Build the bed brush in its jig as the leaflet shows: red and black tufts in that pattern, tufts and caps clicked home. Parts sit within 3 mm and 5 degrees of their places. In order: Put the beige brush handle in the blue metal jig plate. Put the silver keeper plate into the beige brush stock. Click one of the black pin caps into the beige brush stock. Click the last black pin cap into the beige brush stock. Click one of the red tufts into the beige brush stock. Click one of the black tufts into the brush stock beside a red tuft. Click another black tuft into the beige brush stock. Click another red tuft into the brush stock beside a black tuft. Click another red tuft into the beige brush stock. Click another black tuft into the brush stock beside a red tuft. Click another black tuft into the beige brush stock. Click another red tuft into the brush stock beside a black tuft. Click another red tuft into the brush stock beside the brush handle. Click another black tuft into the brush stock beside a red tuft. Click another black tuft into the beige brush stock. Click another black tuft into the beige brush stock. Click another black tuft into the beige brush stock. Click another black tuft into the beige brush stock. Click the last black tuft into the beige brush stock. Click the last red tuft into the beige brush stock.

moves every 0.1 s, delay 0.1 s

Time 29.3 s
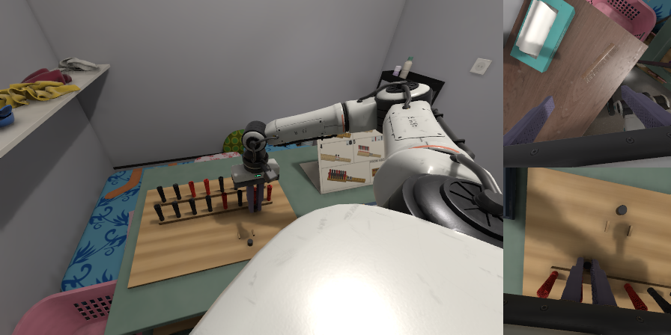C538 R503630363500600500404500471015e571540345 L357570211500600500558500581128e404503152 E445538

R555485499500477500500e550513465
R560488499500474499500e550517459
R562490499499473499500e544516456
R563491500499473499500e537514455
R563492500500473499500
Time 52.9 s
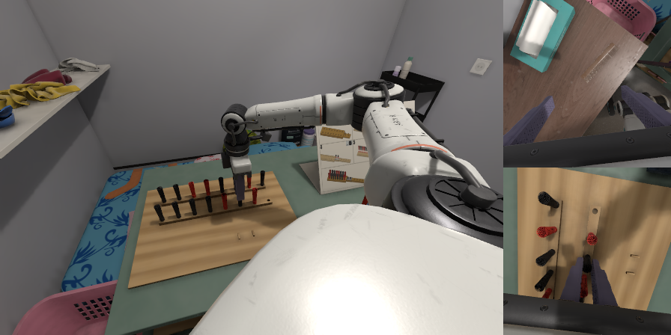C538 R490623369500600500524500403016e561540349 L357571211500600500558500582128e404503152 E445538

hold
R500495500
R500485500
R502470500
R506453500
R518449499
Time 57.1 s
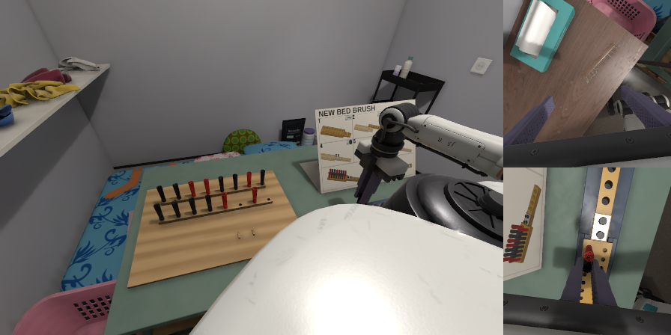C538 R584619361500600500524500403015e613550292 L357570211500600500558500582128e404503152 E445538

hold
R500499500500500500519
hold
hold
hold
R500499500
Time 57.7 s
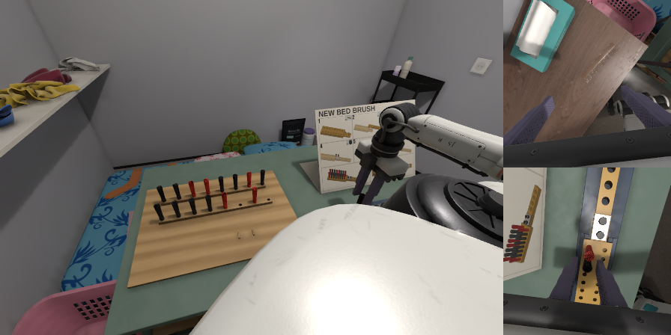C538 R584619361500600500524500403034e613550292 L357570211500600500558500582128e404503152 E445538

R500491500
R499481500
R493478502e499498505
R484479507
R466484515
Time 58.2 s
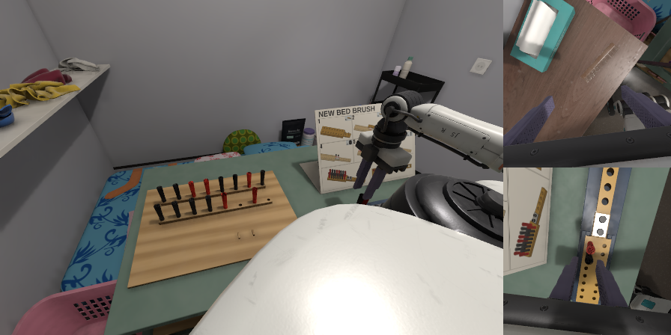C538 R582611362500600501524501403034e612549293 L357570211500600500558500581128e404503152 E445538

R449490522e485494544
R440495526e478496551
R438499527e472494553
R437500528e467493551
R437502527
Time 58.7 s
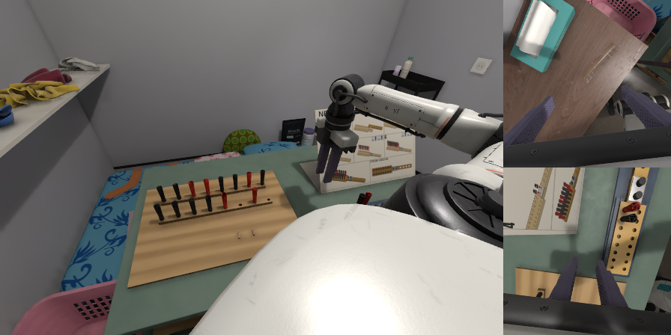C538 R552607375501600500524500403034e603545316 L357570211500600500558500582128e404503152 E445538

R437502528
R439505527
R442507525
R447509523
R461512517
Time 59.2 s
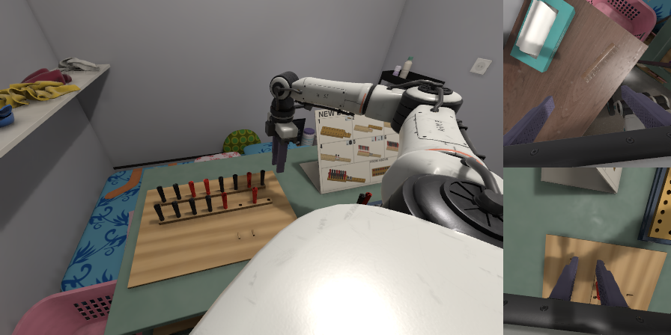C538 R519610390501600500524499403034e578540341 L357570211500600500558500582128e404503152 E445538

R476516511
R489519506
R497521502
R501519501
R501515500
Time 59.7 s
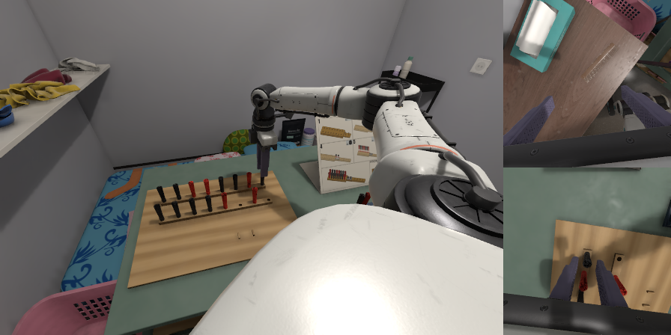C538 R509619394500600500524500403034e566540347 L357570211500600500558500581128e404503152 E445538

R500509500
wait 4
R500500500500500500478
hold
hold
hold
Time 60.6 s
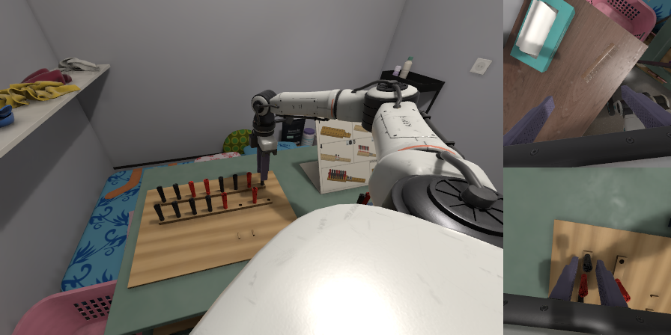C538 R509622394500600500524500403034e566540347 L357570211500600500558500582128e404503152 E445538

hold
hold
R500498500
R500490500
R502481499
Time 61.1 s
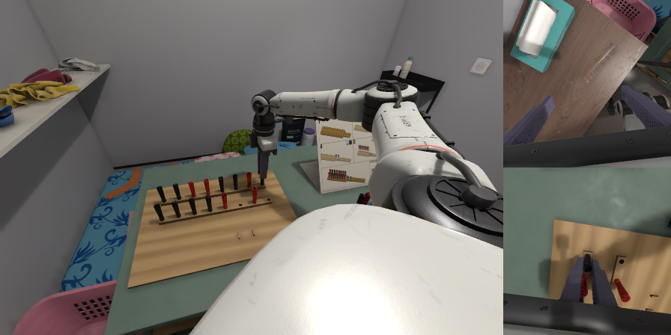C538 R509622394500600500524500403016e566540347 L357570211500600500558500582128e404503152 E445538

R510478495
R520479490
R537482482
R552486474
R559490470e551510463 Le500500500
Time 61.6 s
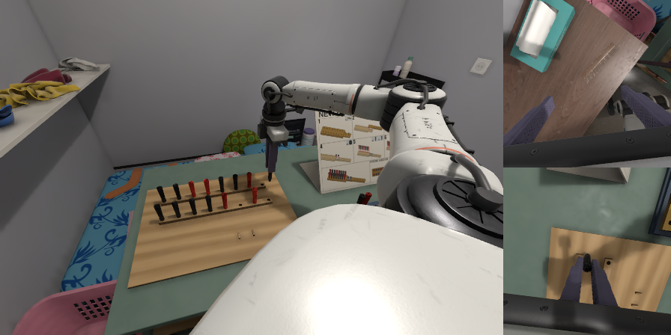C538 R519611390500600501524501403016e577539342 L357570211500600500558500581128e404503152 E445538

R560492469e548513458
R560495468e542512455
R561496469e537510452
R561498469e532509449
R560502469e527508447
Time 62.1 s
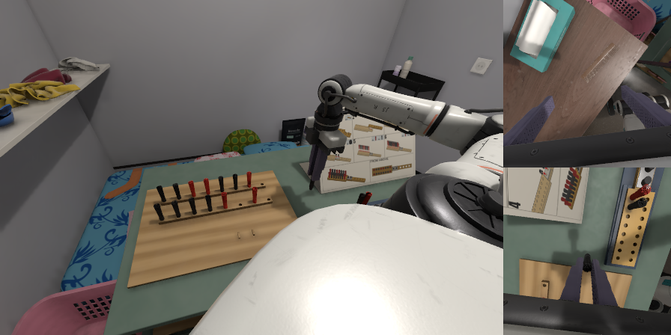C538 R551607373500600501524501403016e602545317 L357570211500600500558500582128e404503152 E445538

R552507473e520507452
R541512479e513504462
R525516488e506503479
R510516495
R503510499
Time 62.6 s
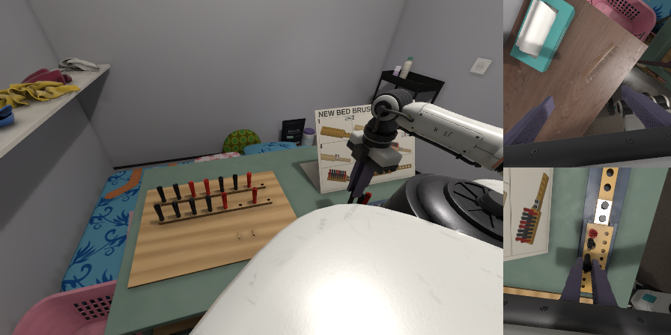C538 R576612360500600500524501403016e612549294 L357570211500600500558500582128e404503152 E445538

hold
hold
R499500500
R500500500500500500490
R502501501
R505502502
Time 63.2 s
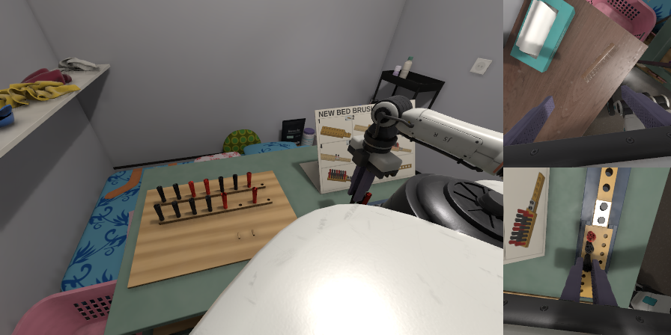C538 R577614359500600500524500403016e612549293 L357570211500600500558500582128e404503152 E445538

R504504502
R501505501
R500506500
R500507500
R500508500
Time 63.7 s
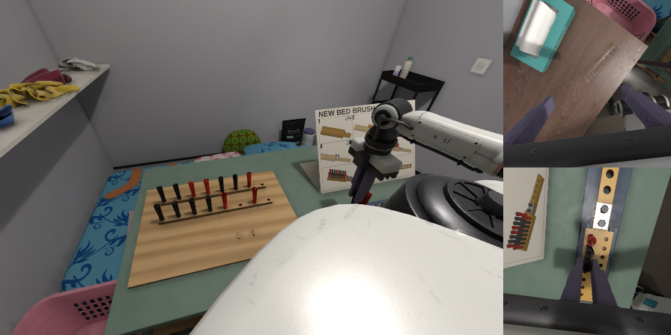C538 R578617360500600500524500403015e612549293 L357570211500600500558500581128e404503152 E445538

R500509500
R500509500
R500509500e499506500
R500510500e499506500
R500508500
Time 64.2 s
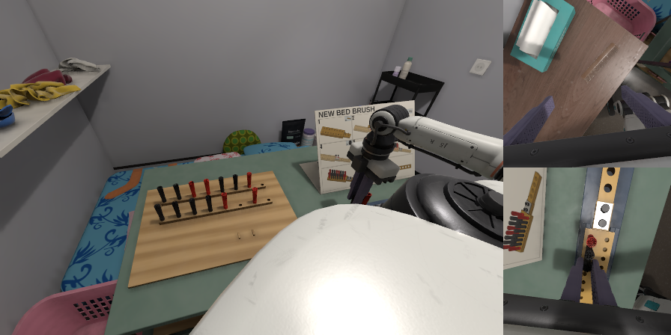C538 R578620360501600501524501403015e612550294 L357570211500600500558500581128e404503152 E445538

R500505500
R500501500
R500500500
hold
hold
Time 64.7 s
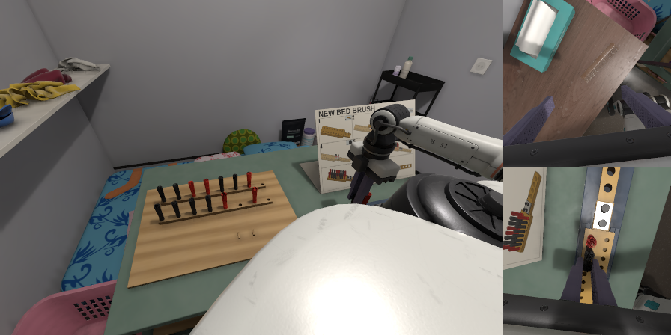C538 R578619360500600500524500403015e612550293 L357570211500600500558500582128e404503152 E445538

R500500500500500500519
hold
hold
hold
R500498500
R500490500
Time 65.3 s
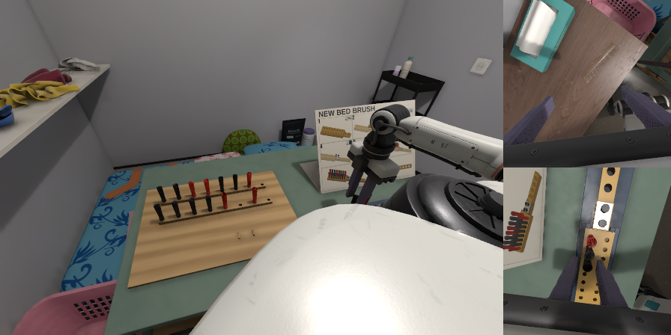C538 R578619360500600500524500403034e612550293 L357570211500600500558500582128e404503152 E445538

R499482500
R493477501e499498505
R484476503
R466481506
R448488508e488496536
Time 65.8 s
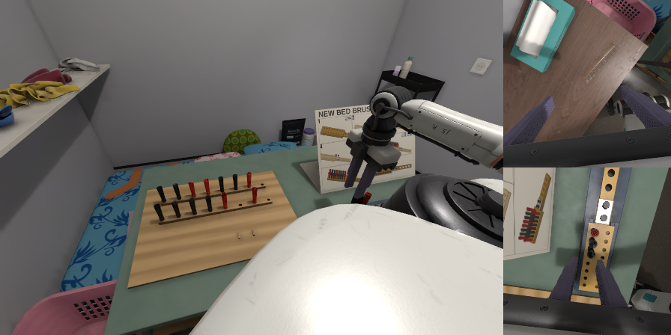C538 R573609361500600501524501403034e612548295 L357570211500600500558500581128e404503152 E445538

R439494509e481497545
R436498510e476494548
R435501510e470492549
R435503509e466491547
R436504510e462489544
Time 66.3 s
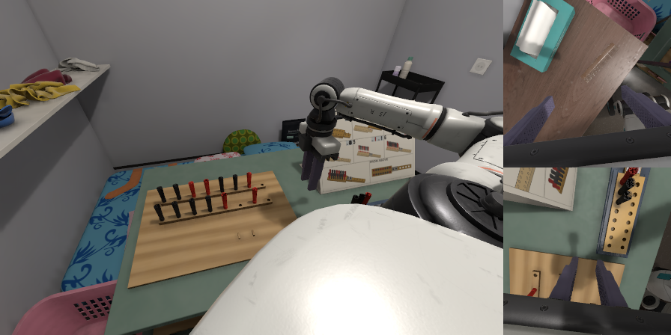C538 R538607366501600500524500403034e600545320 L357570211500600500558500581128e404503152 E445538

R437506510e458490541
R440507509
R446510508
R461513507
R476516504
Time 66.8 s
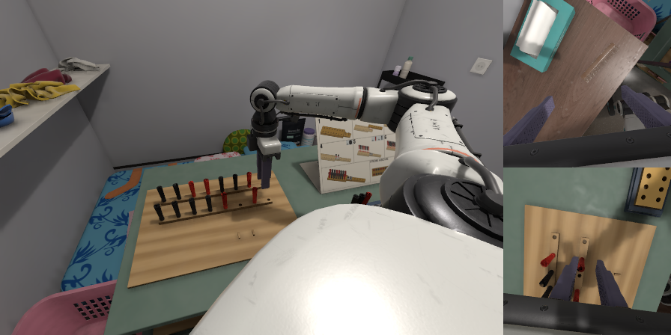C538 R506611371501600500524500403034e577539342 L357570211500600500558500582128e404503152 E445538

R489519502
R497520502
R500519501
R501515500
R501509500
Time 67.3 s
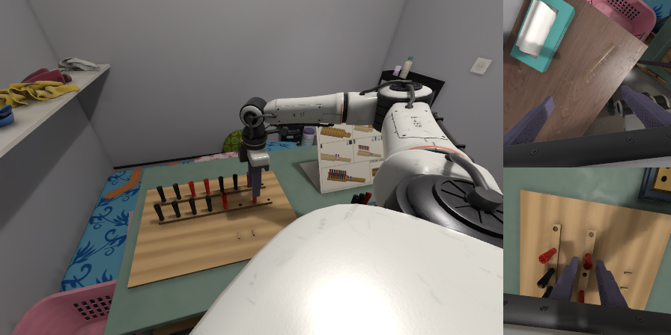C538 R502621372501600500524500403034e570540345 L357570211500600500558500581128e404503152 E445538

hold
hold
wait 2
R500499500500500500478
hold
R500500500
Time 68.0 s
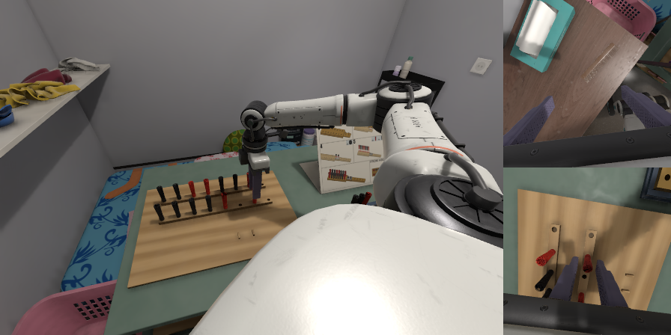C538 R502622372500600500524500403034e570540345 L357570211500600500558500582128e404503152 E445538

hold
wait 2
R500499500
R500491500
R501481499
R509476498
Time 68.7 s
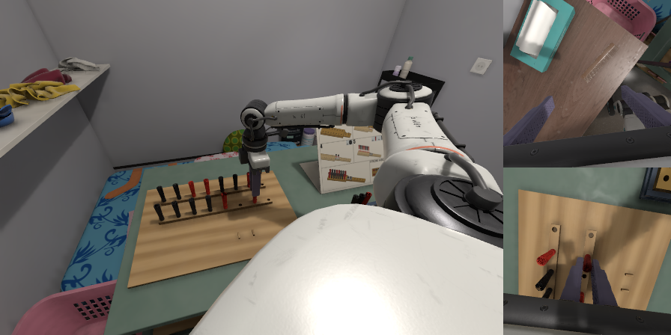C538 R502621372500600500524500403016e571540345 L357570211500600500558500582128e404503152 E445538

R521476496
R539481493
R554486490
R562492488e547511461
R564496487e544513457
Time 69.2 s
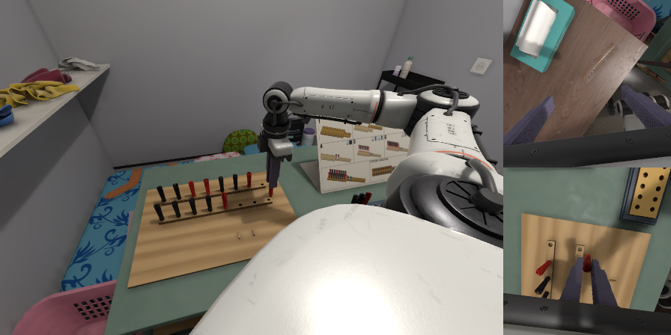C538 R518609369500600501524501403016e586540335 L357570211500600500558500581128e404503152 E445538

R564498487e539512454
R564499488e534509452
R563501488e528507452
R561504488e522505454
R552507490e515504462
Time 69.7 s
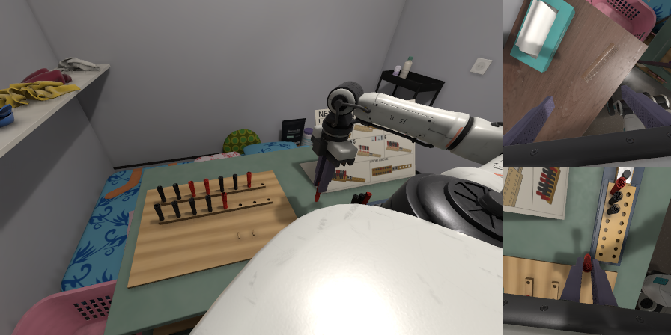C538 R550608363499600501524501403016e607547309 L357570211500600500558500582128e404503152 E445538

R540510493e510502471
R523513496e505503483
R509513498e502501493
R502508500e500499500
hold
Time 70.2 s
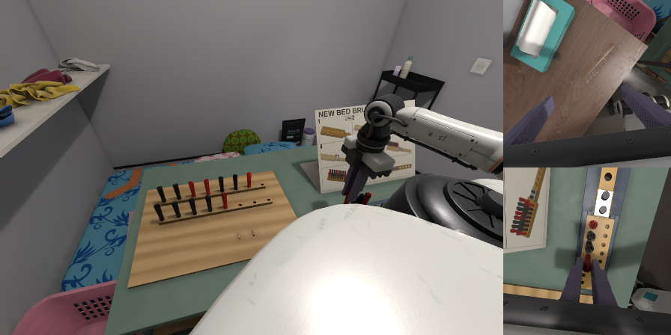C538 R572614358500600500524500403016e612548295 L357570211500600500558500581128e404503152 E445538

hold
hold
R502501501500500500490
R505502502
R504503502
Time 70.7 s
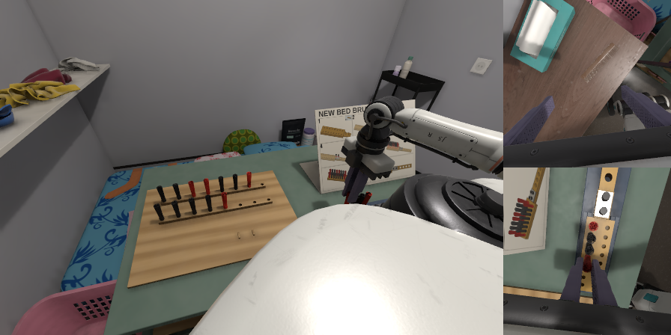C538 R572614358500600500524500403016e612548295 L357570211500600500558500582128e404503152 E445538

R501505501
R500506500
R500507500
R500508500
R500509500
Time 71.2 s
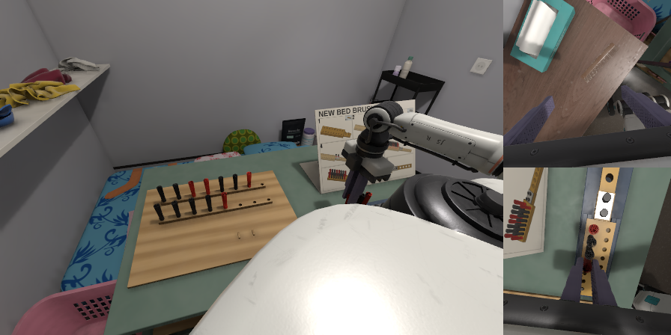C538 R573618359500600500524500403015e612548295 L357570211500600500558500581128e404503152 E445538

R500509499
R500510499e500505498
R501511499
R501509499
R501506499
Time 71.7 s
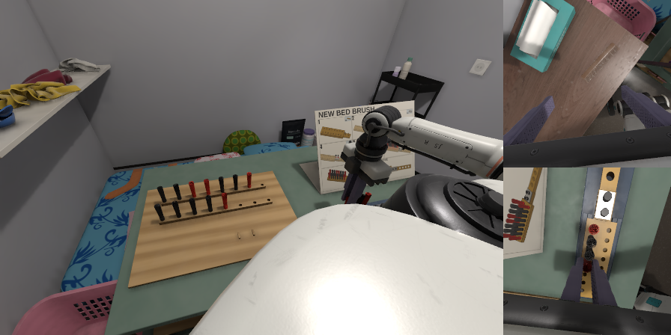C538 R573619359500600501524501403015e612549295 L357571211500600500558500581128e404503152 E445538

R501502499
R501501500
hold
hold
R500501499499500500519
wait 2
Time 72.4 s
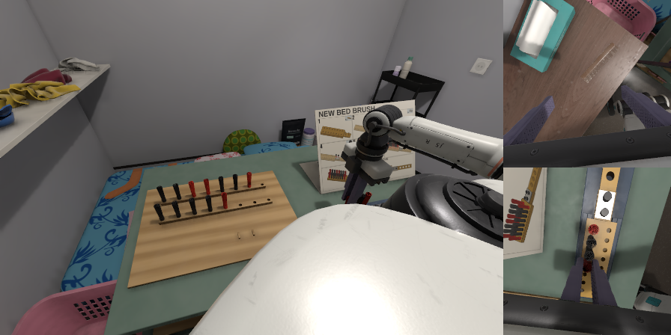C538 R573619359500600501524501403015e612549294 L357570211500600500558500582128e404503152 E445538

hold
hold
hold
R500498500
R500490501
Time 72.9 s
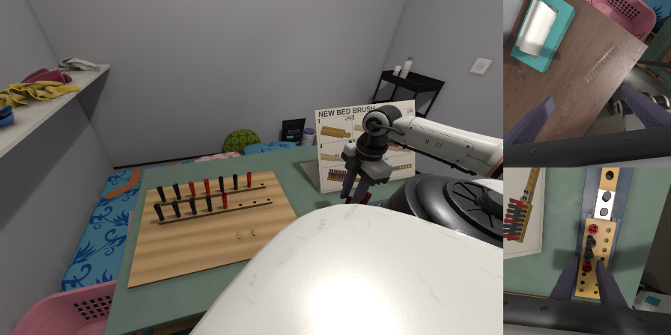C538 R573619358500600500524500403034e612549294 L357570211500600500558500581128e404503152 E445538

R499481501
R493478500e499499504
R483480501
R464485503
R445490504e486495539
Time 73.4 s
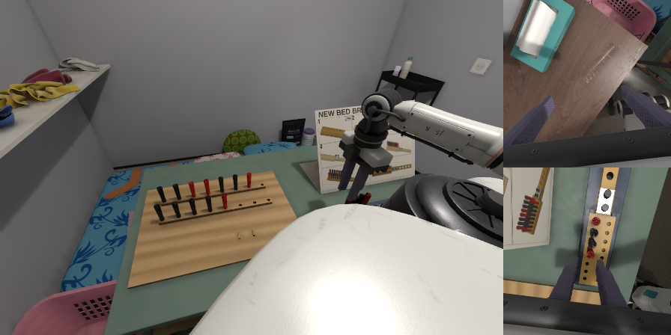C538 R567610359500600500524500403034e611548297 L357570211500600500558500581128e404503152 E445538

R436494505e479497547
R433497504e474495549
R432499504e467491550
R432501505e461491549
R432501506
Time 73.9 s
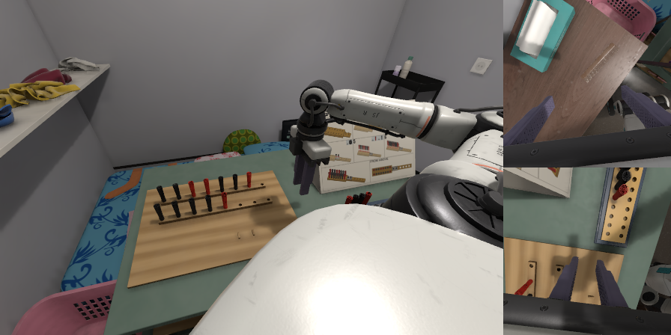C538 R531607362501600500524500403034e599544322 L357570211500600500558500581128e404503152 E445538

R432502505
R432503505
R433504505
R436506504
R442508504
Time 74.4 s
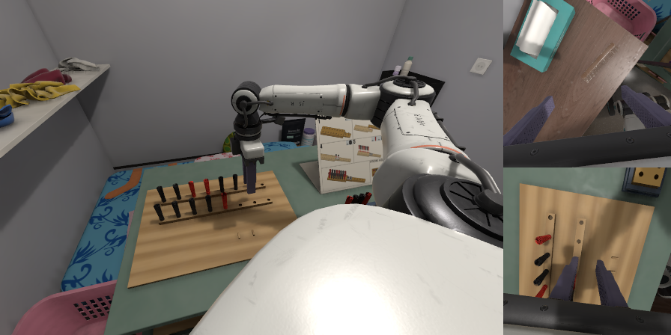C538 R494609365501600499524499403034e570538345 L357570211500600500558500582128e404503152 E445538

R458512504
R474515503e475499505
R488519503
R497520502
R501519501
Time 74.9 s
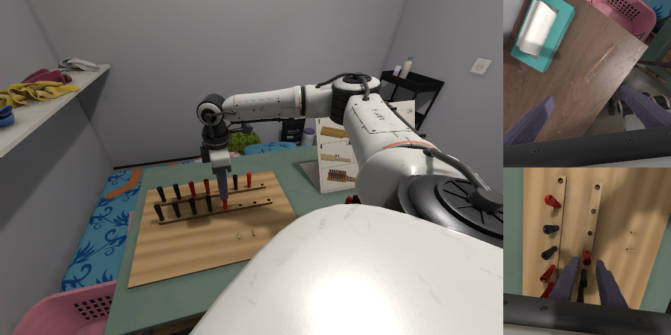C538 R477617366501600499524499403034e550538351 L357570211500600500558500581128e404503152 E445538

R501515501
R500509500
hold
hold
hold
R500499501500500500478
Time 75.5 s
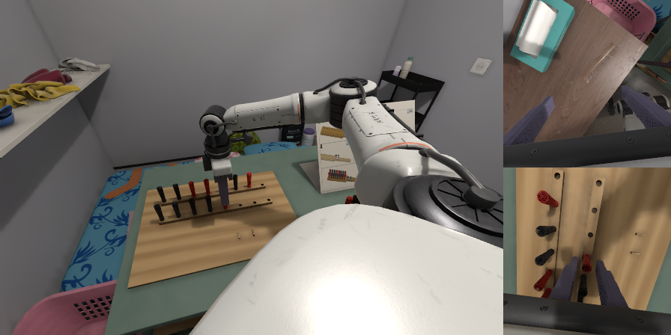C538 R478623366500600500524500403034e549540351 L357570211500600500558500582128e404503152 E445538

hold
R500500500
hold
hold
hold
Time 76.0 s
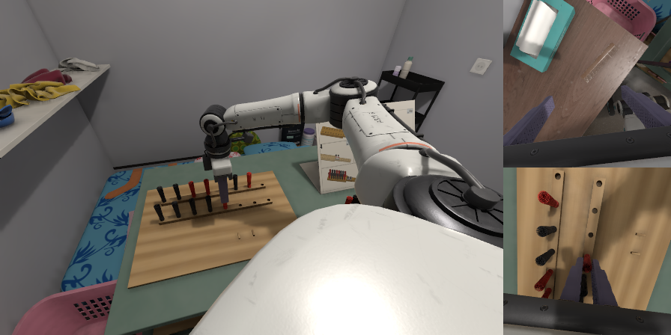C538 R478622366500600500524500403016e550540351 L357570211500600500558500582128e404503152 E445538

R500495500
R500485500
R505479499
R514480498
R530482497
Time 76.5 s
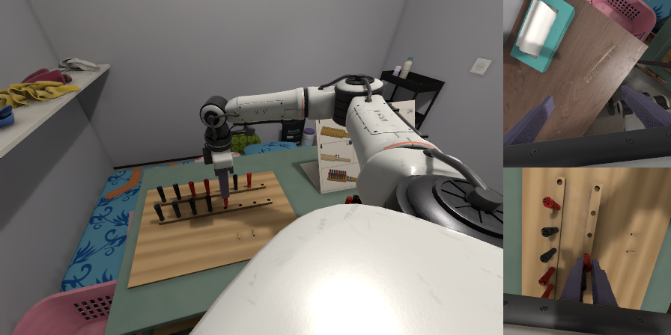C538 R479616366500600500524500403016e551538351 L357570211500600500558500582128e404503152 E445538

R549486496
R562489494
R566492493
R567495493
R567496494e552511460
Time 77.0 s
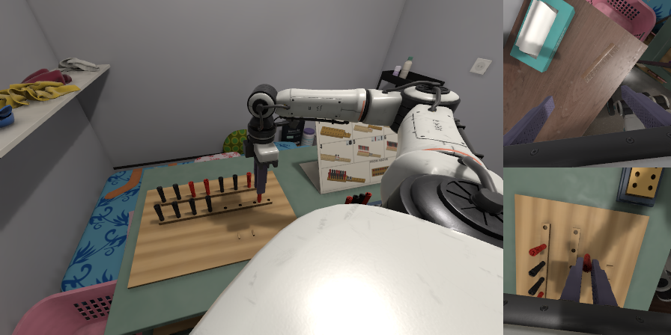C538 R509609363499600500524501403016e578539341 L357570211500600500558500581128e404503152 E445538

R567497494e548513456
R567498493e543512452
R568500493e537512449
R567502494e531508449
R561505495e524505453
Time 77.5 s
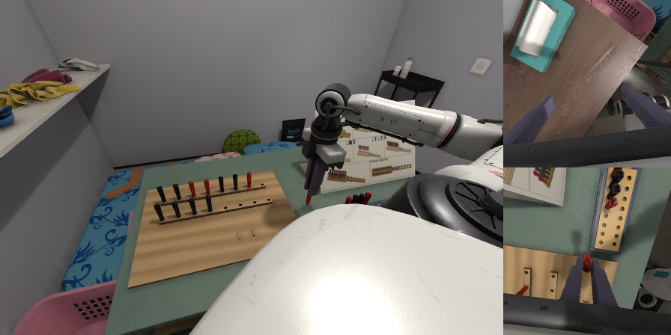C538 R546608359499600500524500403016e603546315 L357570211500600500558500581128e404503152 E445538

R551508495e516504462
R535511497e510502474
R518514499e504502488
R506512500
R501506500
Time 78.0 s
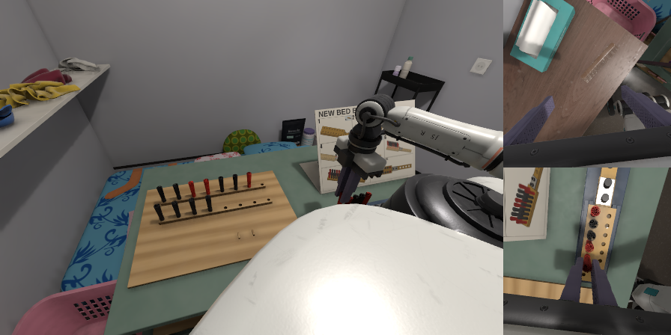C538 R566614357500600500524500403016e611548297 L357570211500600500558500582128e404503152 E445538

hold
R500500500
hold
R502501501500500500490
R504501502
R505502502
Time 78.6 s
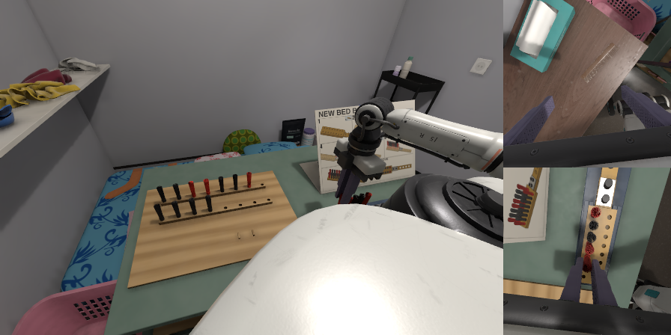C538 R567615357500600500524500403016e611548297 L357570211500600500558500581128e404503152 E445538

R503504501
R501506500
R500507500
R500508500
R500509500
